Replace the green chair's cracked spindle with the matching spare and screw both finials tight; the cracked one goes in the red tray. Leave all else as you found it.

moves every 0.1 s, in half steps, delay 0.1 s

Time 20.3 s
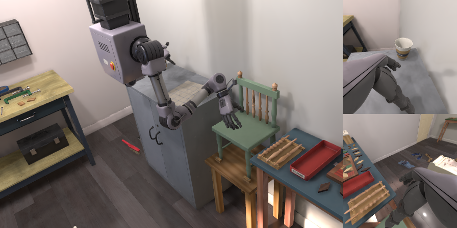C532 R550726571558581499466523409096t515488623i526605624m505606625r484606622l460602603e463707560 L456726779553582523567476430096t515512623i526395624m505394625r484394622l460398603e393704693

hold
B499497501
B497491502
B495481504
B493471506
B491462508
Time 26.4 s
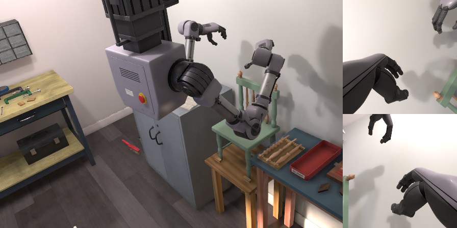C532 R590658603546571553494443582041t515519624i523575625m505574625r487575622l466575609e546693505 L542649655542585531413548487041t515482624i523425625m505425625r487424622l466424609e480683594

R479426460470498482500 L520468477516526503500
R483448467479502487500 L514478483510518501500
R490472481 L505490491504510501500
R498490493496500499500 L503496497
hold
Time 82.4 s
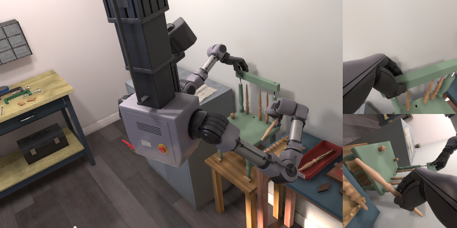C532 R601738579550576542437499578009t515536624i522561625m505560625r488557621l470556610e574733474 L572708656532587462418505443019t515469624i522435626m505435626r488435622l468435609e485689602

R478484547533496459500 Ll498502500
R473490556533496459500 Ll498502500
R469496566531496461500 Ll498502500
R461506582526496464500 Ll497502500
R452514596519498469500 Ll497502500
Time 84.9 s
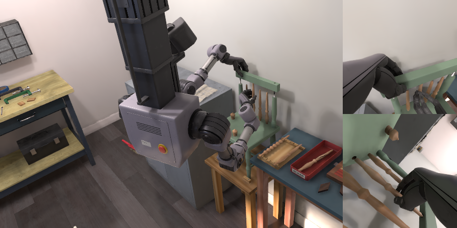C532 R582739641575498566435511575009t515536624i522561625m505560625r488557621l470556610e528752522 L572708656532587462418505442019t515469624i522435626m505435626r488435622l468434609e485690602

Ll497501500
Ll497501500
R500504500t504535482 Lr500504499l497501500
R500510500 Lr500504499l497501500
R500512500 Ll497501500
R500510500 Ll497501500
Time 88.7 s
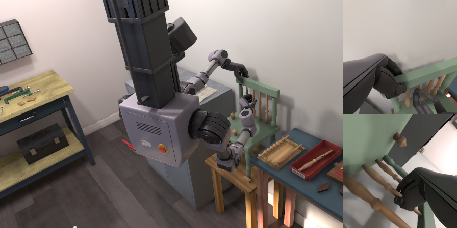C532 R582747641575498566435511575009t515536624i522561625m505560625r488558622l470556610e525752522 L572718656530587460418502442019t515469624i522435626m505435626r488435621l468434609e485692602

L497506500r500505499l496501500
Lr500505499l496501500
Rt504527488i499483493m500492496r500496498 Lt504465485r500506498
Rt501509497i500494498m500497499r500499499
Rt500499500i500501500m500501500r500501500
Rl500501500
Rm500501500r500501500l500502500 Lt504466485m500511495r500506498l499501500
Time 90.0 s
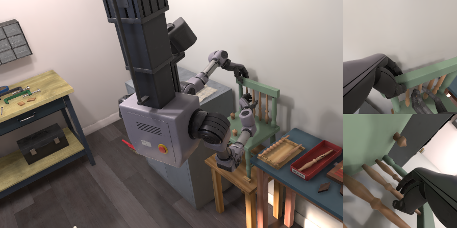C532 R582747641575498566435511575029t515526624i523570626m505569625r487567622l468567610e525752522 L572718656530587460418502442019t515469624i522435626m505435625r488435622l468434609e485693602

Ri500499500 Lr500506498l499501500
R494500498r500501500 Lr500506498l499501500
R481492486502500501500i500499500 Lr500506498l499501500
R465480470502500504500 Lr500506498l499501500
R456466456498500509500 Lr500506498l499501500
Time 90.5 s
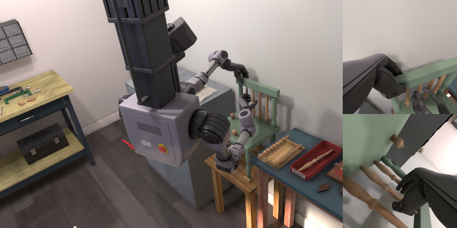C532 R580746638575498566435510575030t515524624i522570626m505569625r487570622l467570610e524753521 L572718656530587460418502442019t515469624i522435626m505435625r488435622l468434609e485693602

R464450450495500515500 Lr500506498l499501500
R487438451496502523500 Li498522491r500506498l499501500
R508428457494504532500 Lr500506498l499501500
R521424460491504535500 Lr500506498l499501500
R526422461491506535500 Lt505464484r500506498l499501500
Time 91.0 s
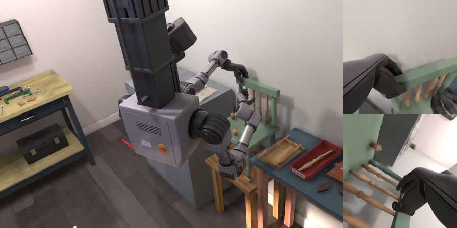C532 R575731626575517563436500576030t515524624i522569626m505569625r487570622l467570610e526756512 L572719656530587460418502442019t515469624i522435625m505435625r488435622l468434609e485693602

R524424460491506535500 Lm500512495r500506498l499501500
R523424461491506535500 Lt505464483r500506498l499501500
R524426463491506535500 Lr500506498l499501500
R527428468491506535500 Lr500506498l499501500
R541442483492504530500 Lr500506498l499501500
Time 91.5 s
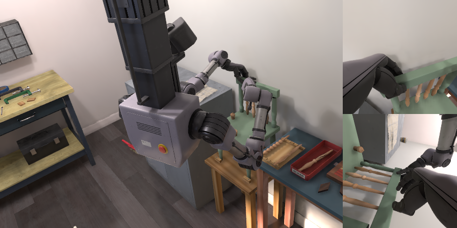C532 R582711615569545557442487580030t515524624i522569626m505569625r487570622l467570610e550747514 L572719656530587460418502442019t515469624i522435625m505435625r488435622l468434609e485693602

R554464502493502523500 Lr500506498l499501500
R555488519497502513500 Lr500506498l499501500
R549510529499502504500 Lr500506498l499501500
R533526523 Lr500506498l499501500
R516530512 Lr500506498l499501500
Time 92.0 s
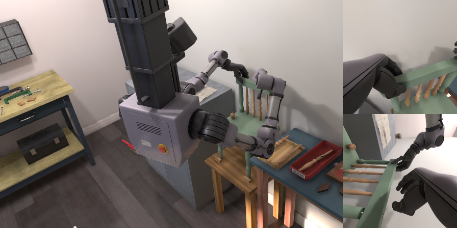C532 R596706618562558553446483582030t515524624i522569626m505569625r487570622l467570610e564735518 L572719656530587460418502442019t515469624i522435625m505435625r488435622l468434609e485693602

R505526504 L497504500r500506498l499501500
R499522502 L497508500499500502500r500506498l499501500
R497518500 L498512499r500506498l499502500
R498520499 L498512499r500506498l499502500
R497522497t502500501 L497516497497500503500t505463483m500512496r500506498l499502500
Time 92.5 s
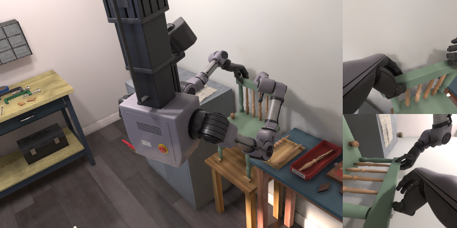C532 R597712619563557553446483582030t513524624i522569626m505569625r487570622l467570610e563737517 L572719656530587460418502442019t515469624i522435625m505435625r488435621l468435609e485692602

R497522497 L496518499r500506498l499502500
Rt503500501 Lt505462482i498522491r500506498l499502500
R498520499t504500501 Lm500511496r500505498l499502500
Rt505500500 Lt505462483i498522492r500505498l499502500
Lt505463483r499505499l499502500
Rt506500500 Lr499504499l499502500
R498512499499500502500 L498510499t504463483i499521492r499504499l499502500
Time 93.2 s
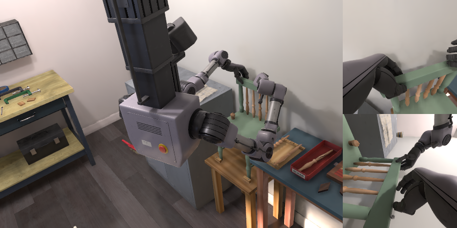C532 R597713619563556554446482582029t512524624i522569625m505569625r487570622l467570610e562738516 L572720656530586459418501443019t515470625i522436625m505435625r488435621l468436609e485692602

R500504497500500500500t507498500i500502500m500502500r500501500l500502500 L500504500500500500500t503472489i499516494m500508497r500503499l499501500
R498498499t508494500i501507500m500505500r500505500l499505500 L500502500t501490497i500505498m500503499r500501500
R498494499t508492501m500505500l499505500 L499498502t501500500i500499500m500499500r500499500l500499500
R495484496499500502500t506492501i500504500m500504500 L495480506
R487476491497500503500t504493501 L490458512t500500499i500499500m500499500r500499500l500499500
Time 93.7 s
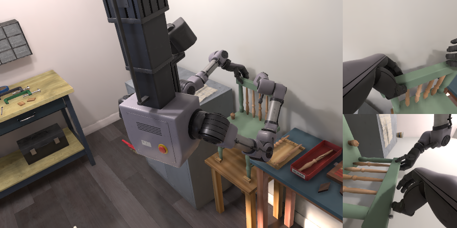C532 R597712619563555554445482582037t517522624i523574625m505573625r487574622l466574610e562738516 L572719656529586459418501443022t515472625i522435625m505435625r488435621l468436609e485690603

R470472482t500496500r500501500 L486438519499498502500t500500499r500499500l500499500
R455478472499500502500t496501500 L481436518t500502500i500499500m500498500r500498500l499498500
R449490467t495503499 L470450501t500507500i501495500m500495499r499494500l499494500
R452498467499500502500 L459468483t500509500i501491500m500491500r499491500l498491500
R448502468497500503500 L448478474502502501500t499508500i501492500r499492500l498492500
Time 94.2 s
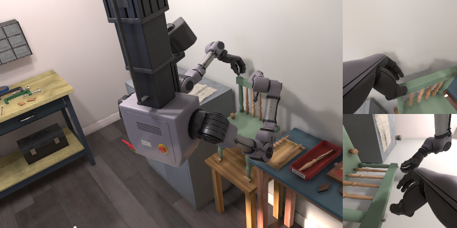C532 R588706613563557553446483582043t517517625i523575625m505575625r487575622l466575610e562738515 L568705659529586459418500442027t516474624i522432625m505431625r487431621l468432609e484686605

R440512475493498505500 L434490466510506501500i500496500m500496500l499496500
R433520479492496506500 L419506459518512500500r500499500
R428532485491494511500 L424528463528518498500r500501500
R427540495488494514500 L440544477538524499500
R428542501485494514500 L454552489541528498500t500499500
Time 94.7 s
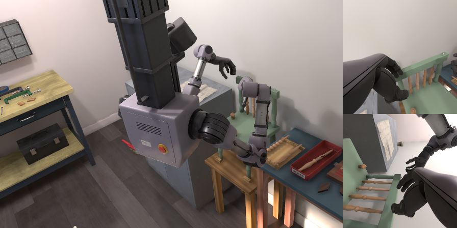C532 R571711606558563552444484582041t515519624i523575625m505575625r487575622l466575610e553745515 L549705651528591470414509449042t515482624i523425625m505425625r487424622l466424609e480710598

R429544502485492514500 L460554494544530498500
R428544501485492514500 L461554496544528498500
R428546501484492515500 L461556493544526498500
R429546502484492515500 L460556494544526495500
R428546501485492514500 L460558494544528495500
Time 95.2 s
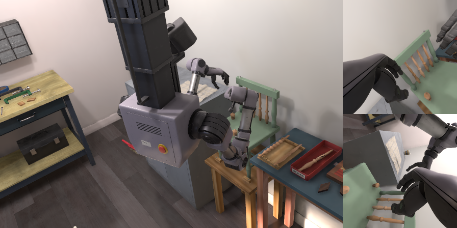C532 R550724606546577545441488580041t515519624i523575625m505575625r487575622l466575610e532751521 L538719650526597503405526480041t515481624i523425625m505425625r487424622l466424609e475727589

R436540500488490516500 L460556494544528498500
R449532501490486521500 L461554496541526498500
R469522499493488518500 L473542498534520498500
R480514499494490513500 L482530500523514498500
R487508500 L487518500511508499500
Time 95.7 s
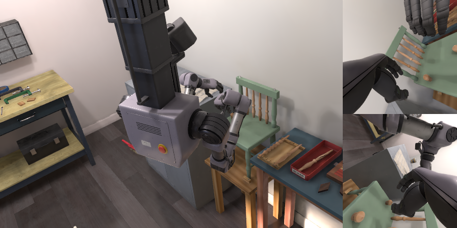C532 R534734606529587540435487575041t515519624i523575625m505575625r487575622l466575610e517753523 L528733650533589533405530514041t515481624i523425625m505425625r487424622l466424609e465742579

R496504502500498503500
hold
hold
hold
B502503492
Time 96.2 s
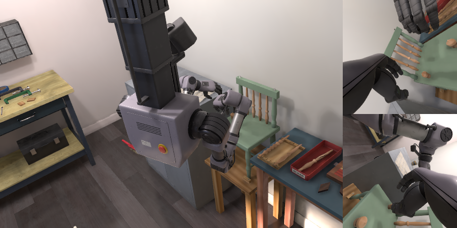C532 R533735605524588540433485573041t515519624i523575625m505575625r487575622l466575610e517753523 L526735650534587537406529519041t515481624i523425625m505425625r487424622l466424609e462744578

B506509476
R502498501 B510516458
B513521447
B514521445
B512518452
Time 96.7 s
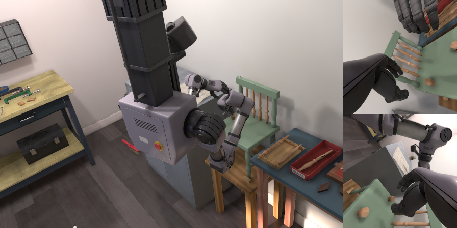C532 R540735603529588537442485580041t515519624i523575625m505575625r487575622l466575610e516753523 L539735648538587532409529529041t515481624i523425625m505425625r487424622l466424609e467744584

B508513466
B504506486
hold
hold
hold
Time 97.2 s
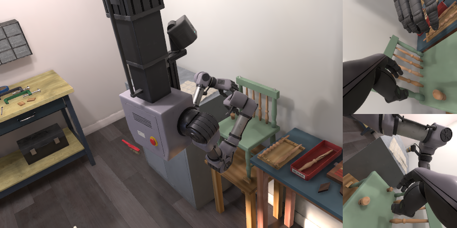C532 R547735601532588534450485586041t515519624i523575625m505575625r487575622l466575610e515753523 L550735646541587528412529538041t515481624i523425625m505425625r487424622l466424609e473744590

hold
hold
R502514501493500508500 L502514501495500509500
R502530504485502514500 L502530501487500518500
R503548505479504521500 L506546502481500528500
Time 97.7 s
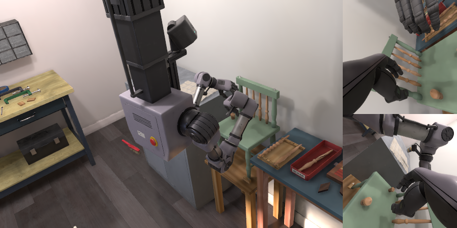C532 R547737601529591531451487586041t515519624i523575625m505575625r487575622l466575610e515753523 L550738646537589526411526537041t515481624i523425625m505425625r487424622l466424609e473743590

R502562507472504529500 L506560505477500536500
R505568507470504532500 L507564504476500537500
R505564507472504529500 L506562505474500536500
R502548504478504523500 L503548503481500528500
R500532503484502515500 L502532501489500519500
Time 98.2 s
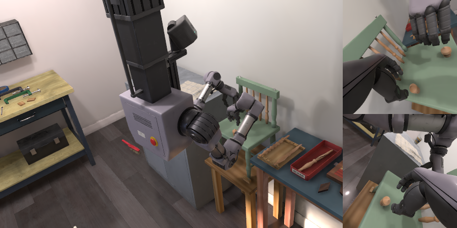C532 R547754602505600505456498590041t515519624i523575625m505575625r487575622l466575610e521751525 L551754646506600504406504534041t515481624i523425625m505425625r487424622l466424609e478737598

R502518501 L501516498
R500506500499500502500
L500500500500500500500
R500500500
hold
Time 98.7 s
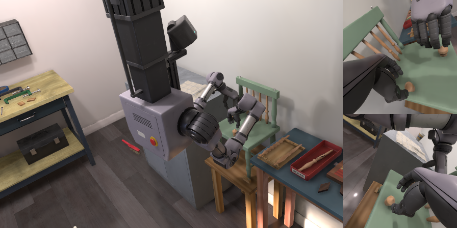C532 R547757602500600500457500590041t515519624i523575625m505575625r487575622l466575610e522750526 L550757646500600500406500534041t515481624i523425625m505425625r487424622l466424609e479734600

hold
hold
R500518500t500501500i500499500m500499500r500499500 L500518500i500501500m500501500r500501500
R499536502t500506500i500497500m500498500r500498500l500499500 L500536500t500499500i500502500l500501500
R497544500t500499500i500499500m500499500 L498544499t500497500r500502500
R500542500t500506499i500496499m500498499 L500542500t501491499i500504500m500502500
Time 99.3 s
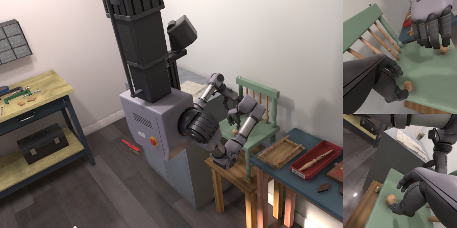C532 R547761602500600500457500590039t515520624i523574625m505574625r487575622l466575610e521751525 L551761646500600500406500534040t515481624i523426625m505425625r487425622l466425609e478735600

R500538500t500498500i500500501m500499500 L502538501t500499500i500501500m500500501
R500532500i500501500 L500532500t500502500i500499500m500501500
R500518500m500501501 L498518499
hold
L502500501
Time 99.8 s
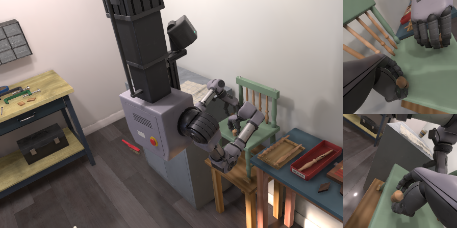C532 R547771602500600500457500590038t515520624i523574625m505573625r487573622l466574610e519753522 L551770646500600500406500534037t515479624i523427625m505426625r487426621l466425609e477737599

Rt500501500i500499500m500498499r500498500 Lt500499500i500502500m500501500r500501500l500502500
Rt500504500i500495500m500494499r500495500l501496500 Lt500495500i499505500m500505500r500505500l501505500
Rt500508500i499492500m500491499r501492500l501493500 Lt500492500i499509500m500508500r501508500l502508500
Rt500510500i499490500m500493500r500495500l502491500 Lt500490500i500505500m500510500r501510500
Rt500505500i500496500r500495500l501496500 Lt500497500i499505500m500505500r500505500l501505500
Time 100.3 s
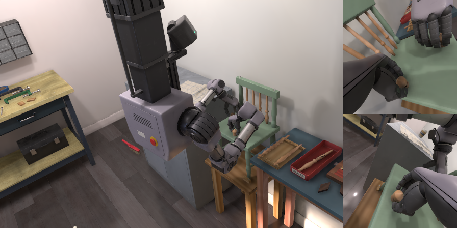C532 R547770602500600500457500590030t515524624i522569625m505568625r487569622l467571610e519753522 L551770646500600500406500534029t515475624i522431626m505431625r487431622l467430609e477737599

Rt500499500i500501500m500501500r500495500l501495500 Lt500501500i500502500m500500499r500504500l501505500
Rt501514496i499493498m500497499l501496500 Lt501485495i499510497m500503498r500503500l501505500
Rt503530489i499484495m500492497 Lt503469488i499516494m500507497
Rt505539481i498478491m500488495 Lt504466486i499518494m500509497
Rt505536483 Lt504473490i499515495m500508497
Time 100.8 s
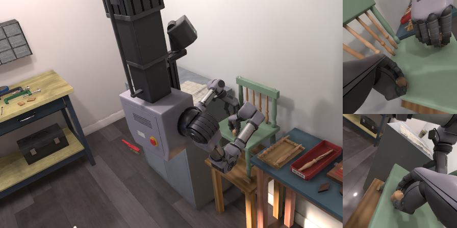C532 R547770602500600500457500590022t515529624i522566625m505566625r488562622l469563610e519753522 L551770646500600500406500534021t514471624i522435625m505434625r488439622l469438609e477737599

Rt506536483i498476491m500485495r500498500l500498500 Li499517494m500510496r500501500l500501500
Rt506535484m500484494 Lt504476491i499516494
Rt506533485i498477492m500485494 Lt504478492i499515495m500509497
R500496500t505529488i498480493m500486495 L500496500t504479493i499514496
R500472500501500498500t505526490i498481494m500487496 L498474499501500498500t504480493
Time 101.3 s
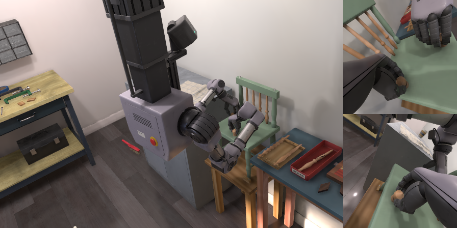C532 R547770602500600500457500590020t514531623i522566625m505567625r488560622l469560610e519753522 L551770646500600500406500534021t514470623i522435625m505434625r488440622l469439609e477737599

R500442500505500494500t505524491i499483495m500488496 L498446499504498493500t504480494
R504412498513500479500t504523492i499484495m500489496 L497416500511498481500t503481494i499513496m500508498
R512392495520500467500t503521493i499485495m500490496 L496394499519496469500
R536390492521498470500t503519493i499486495m500491496 L496382502519486469500i499513496
R563400491513496479500t503519494i499487496 L499384510511478475500t503478493i499514496m500508497
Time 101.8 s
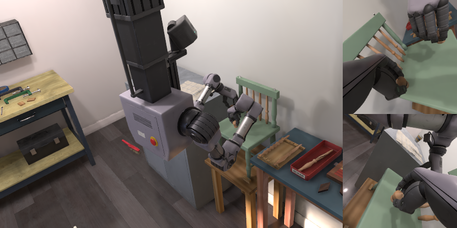C532 R549752602515598510457497590021t515530624i522566626m505566626r488560622l469560610e519751525 L551753646514599509406510532021t515471624i522435626m505434626r488440622l469439609e476739596

R584400491509496484500 L507376517504474477500t503476492i499515495
R589406492506496490500t503524492i499485496m500491497 L507378519500472482500t503476491m500509496
R587410491505496491500t503525491i499485495 L504382517499468483500t503480493i499514495m500508496
R587410491504496490500t503527490i499483494m500489496r500498500l500499500 L508386518496466486500t502485496i499511497m500507498
R589406492504496490500t503525491 L523402525490462496500
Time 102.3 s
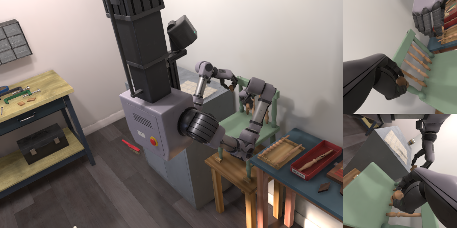C532 R570726600528594520453495588021t515529624i522566626m505565625r488560622l469560610e545739526 L552720650530593520405528509021t515470624i522435625m505434625r488440622l469439609e482734595

R589412498502496494500 L539428531482458508500t502483495i499511497
R590426512493494508500i499484495 L546452529478458516500t503481494i499512496m500507497
R590444528482492521500t503524492i499485495m500490496 L546474526477462520500t503478493i499513496
R575462536479492527500 L540488524480470520500t503476492i499514496m500508497
R552482535482494524500 L533494520484476518500t503476491i499514495m500508497
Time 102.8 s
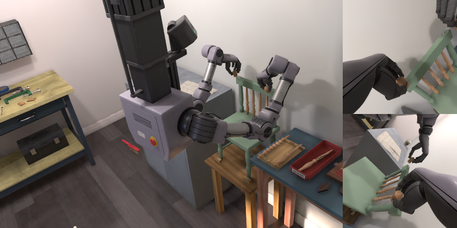C532 R594704602523596516448498585021t515529624i522565625m505565625r488558622l469559610e566712531 L560702658516598513407519469021t515471624i522435625m505435625r488440622l469439609e495714600

R539494531482494524500t503523492 L528500516484478515500i499515495
R532504527484496521500t503522493i499486496 L524506512488482511500t503477492
R521518521488496514500 L518516510492488509500t502480494i499514496m500508497
R512526513492498509500 L510522506495492506500t502485496i499511497m500506498
hold
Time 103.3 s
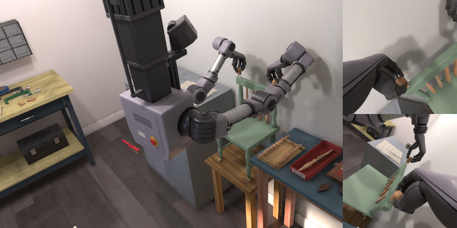C532 R604703609501600502443500582021t515529624i522565626m505565625r488558622l469559610e571684538 L567703662501600501413501451021t515471624i522435626m505434625r488440622l469439609e498701605

L502504501i499510497
Rt503520494i499487496m500491497
hold
R499502502
R499506502t502520494i499488496 L500502500
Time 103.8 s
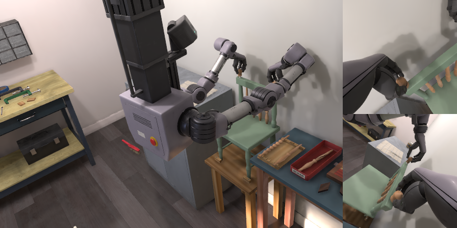C532 R605705610500600500443500583021t515529624i522565626m505565625r488558622l469559610e571682538 L568705662500600500414500449022t515471624i522435626m505434625r488440622l469439609e498701605

R499508502t502519494 L502506501
R499508502 L503508500
R500508500 L500508500
R500508500t503521493 L500506500
R500506500 L500506500
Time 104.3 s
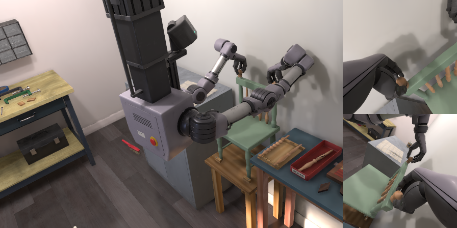C532 R605706610500600500443500583021t515528624i522565625m505565625r488558622l469559610e571684538 L568706662500600500414500449022t515471624i522435626m505434625r488440622l469439609e498702605

R500502500
Lt502483495i499510497
Lt502484495
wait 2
R500504500 L500502500
R500506500500512500500 L500504500500512500500t502483495
R500506500500538500500 L500506500500538500500t502481494i499511496m500506497
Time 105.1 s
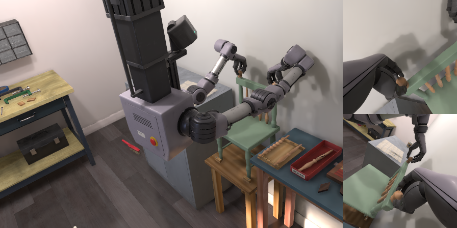C532 R605707610500600500443500582021t515529624i522565625m505565625r488558622l469559610e571684538 L568707662500600501414500449022t515472624i522435625m505435625r488440622l469439609e498702604

R499508502498564499500 L497506500499566502500t503477492i499512496m500507497
R499508502498586499500 L497506500499590502500t503474490i499514495m500508497
R499508502500588500500t502523492i499487496m500491496 L497506500498592499500t504470489i499516495m500509497
R499506502502570501500i499487496 L497504500498572499500t504469487i499517494
R500506500502556501500t502524492 L499504502498556499500t504470488m500510496
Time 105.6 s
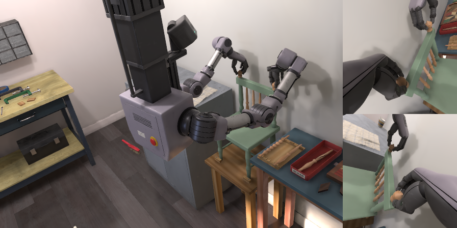C532 R605707611501600500499500600021t516528624i522564625m505564625r488558622l469559610e567704535 L568707662500600501400500508021t515471624i522435625m505435625r488440622l469439609e494695615

R500506500499548502500i499487496 L500504500500550500500t504471488
R500504500499544502500t503525492 L500502500500546500500t503472489
R500502500500526500500 L500500500500528500500i499516495m500509497
R500498500 L500496500t503473490
R500496500 L500492500t503474490
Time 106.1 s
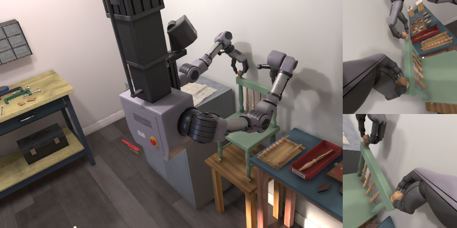C532 R604707611500600500539500592021t515528624i522564625m505564625r488558622l469559610e564710536 L568707662500600500413500549021t515471624i522435625m505435625r488440622l469439609e493676621

R500494500 Lt503482494i499512496m500507497
Rt503523492 L502492501
R502494501t503522493 Lt503480493i499513496m500508497
Lt503477492i499514496
Rt503520493i499487496 Lm500509497
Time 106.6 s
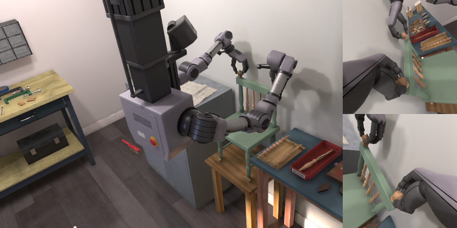C532 R604707610500600500540500592021t515529624i522565626m505565625r488558622l469559610e564710536 L568707662500600500413500549021t515471624i522435625m505434625r488440622l469439609e493674621

Rt502515495i499491497m500493497 Lt502482494i499511496m500507497
R500496500t501505499i500497499m500498499 L500496500t501494499i500504499m500502499
R500500500t500499500i500501500m500501500 L500498500t500501500i500499500m500499500
Rr500501500l500501500 L500500500r500499500l500499500
R500502500500498500500r500502500l500502500 L499502502500498500500t500500499i500499500m500499500r500498500l500498500
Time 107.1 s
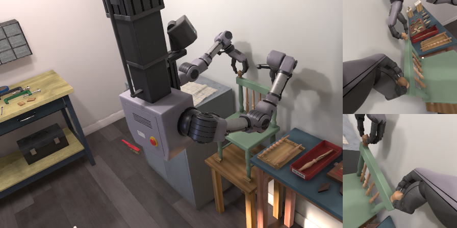C532 R604707610500600500539500592024t515527624i522567626m505567625r488558622l469559610e564710536 L568707662500600501413500549024t515473624i522433626m505433625r488440622l469439609e493675621

R501504498500492500500t500499500i500501500m500501500r500502500 L500504500499490502500t500501500r500498500
R501502498499480502500t500497500i500503500m500503500r500504500l499504500 L500502500499480502500t500503500i500498500m500497500r500496500l499496500
R501502498499456502500t500494500i501506500m500506500r499507500l499507500 L500502500500456500500t500505500i500496499m500495499r499493500l499494500
R501502498500434500500t500496500i500504500r499510500l498507500 L501502498500432500500t500504500i500495499m500496499r499491500l498491500
R501500498500420500500i500501500m500502500r499509500l498508500 L501504496500416500500i500497500m500499500
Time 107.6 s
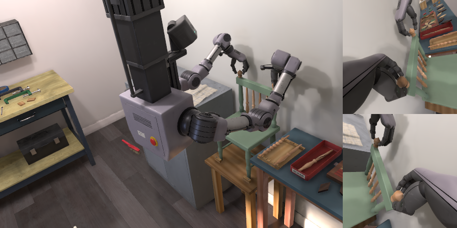C532 R605707610500600500516500599033t515523624i523571626m505571625r488564622l468566610e566707535 L568707663500600500403500526032t515476624i523430625m505429625r488434622l468433609e493686620

R501500498500408500500m500499500 L501502498500404500500i500499500
R501498498501412498500t500505500i500496500m500496500r500496500l501496500 L501500498500408500500t500496500i500503500m500502500r500505500l501505500
R501500498501436498500t500506500i499494500m500495500r500495500l501496500 L501500498500432500500i500505500m500505500r500505500l501505500
R500502500500460500500t500506500i499494500m500495500r500495500l501496499 L502500501502460501500r500505500l501505500
R499502502500482500500t500503499i500497499m500499499r500496500l501497499 L502500501502484501500t500497500i500504500m500504500
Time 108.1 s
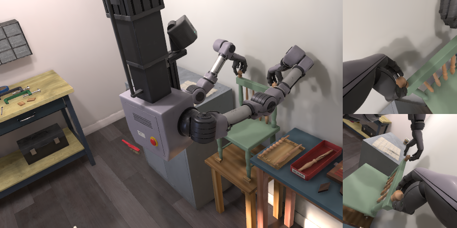C532 R605707610500600500447500585026t515526624i522568626m505568625r487566622l468567610e571688537 L568707662501600500412501453028t515474624i522431625m505431625r487433622l468433609e497702606

R502502501500510500500t501510497i500494498m500499499l501497500 L500502500502508501500t500497500i500504500m500504500
R500502500500540500500t502517495i499491497m500497499 L498504499502540501500t501493499i500504499m500502499r500503500l501503500
R500502500500566500500m500497499 L497504500499568502500t502479494i499511497m500505498
R499504502500588500500t502520493i499488496m500495498 L499504502499592502500t504469487i499516494m500508496
R499502502500586500500t502521493i499487496m500495498 L499504502500590500500t503473489i499515495m500508497
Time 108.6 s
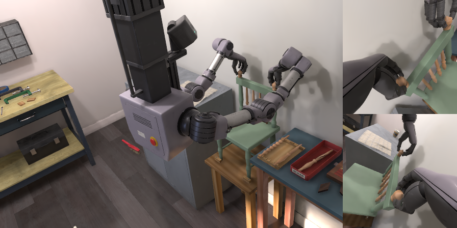C532 R605707610500600500477500597022t515529624i522567625m505567625r488563622l468564610e570696536 L568707662499600500401499484022t515471624i522434625m505433625r488437622l469437609e496700610

R499502502500566500500t502523492i499486496m500495498 L499502502498570499500t503475491m500509498r500502500l500502500
R499502502500552500500t503523492i499485496m500493498r500498500l500498500 L500500500498554499500t502477492
R502500501500546500500t504522492i499486496 L502502501500550500500t502479493i499514496m500508498
R502500501500542500500t504521493i499487496m500494498 L500500503500544500500t502482494i499511497m500507498
R502496501500524500500t504519494i499488496 L500496500498524499500t502484495i499509498m500506498
